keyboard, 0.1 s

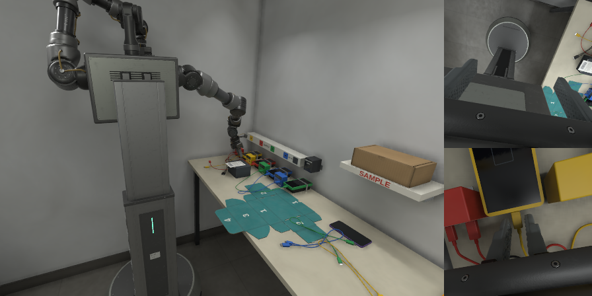R 157 605 1630, 34 93 15, 42 0 -91, 21. L -427 13 1271, 0 100 0, 90 0 43, 110. Base. Camera 653, 1 32 95, 100 -3 0

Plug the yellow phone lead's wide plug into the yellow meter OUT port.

R> a1 z6
